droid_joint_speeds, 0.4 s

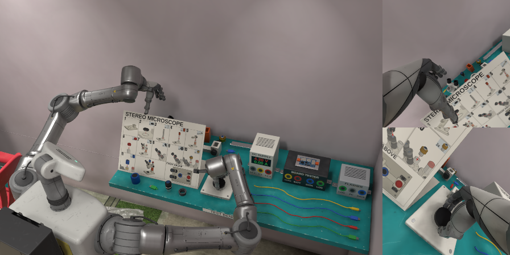R joints 46 63 -38 98 -119 64 -156, 653 -280 40, 1 -1 -100, 97 25 1, 51, tips 13 18 134, 25 85 136, 7 86 135, -11 47 60. L joints 94 42 -56 98 67 -98 71, 697 47 350, 0 0 -100, -100 0 0, 104, tips 9 10 133, 25 -112 135, 7 -113 135, -11 -113 131. Torso joints 598. Base. Camera -465 -843 1362, 67 41 -62, 48 -88 -7

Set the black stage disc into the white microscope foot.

[0.01, -0.01, -0.02, 0.01, -0.06, 0.01, 0.02, 0.65, 0.000, 0.000, 0.000, 0.000, 0.000, 0.000, 0.000, 0.000, 0.000, 0.000, 0.000, 0.000, 0.00, 0.00, 0.00, 0.00, 0.00, 0.00, 0.00, 0.00, 0.000, 0.000, 0.000, 0.000, 0.000, 0.000, 0.000, 0.000, 0.000, 0.000, 0.000, 0.000, 0.000, 0.000, 0.000, 0.000]
